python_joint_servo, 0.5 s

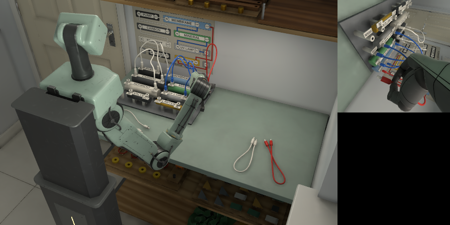R joints 27 23 117 40 -86 -108, 698 -161 194, 83 -34 -43, 30 94 -15, 0, tips 23 46 128, 25 63 131, 8 54 75, -14 52 67. Torso joints 557. Base. Camera -666 -654 1249, 67 36 -65, 44 -90 -4
arm.servo_j([0.463, 0.406, 2.037, 0.702, -1.502, -1.892])
arm.gripper.move(0.000)
arm.move_thumb(0.023, 0.046, 0.128)
arm.move_index(0.025, 0.063, 0.131)
arm.move_middle(0.008, 0.054, 0.075)
arm.move_ring(-0.014, 0.052, 0.067)
torso.move(0.557)
base.move(0.000, 0.000, 0.000)

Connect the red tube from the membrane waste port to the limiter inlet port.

arm.servo_j([0.350, 0.227, 2.290, 0.579, -1.450, -1.725])
arm.move_thumb(0.026, 0.070, 0.114)
arm.move_index(0.030, 0.040, 0.114)
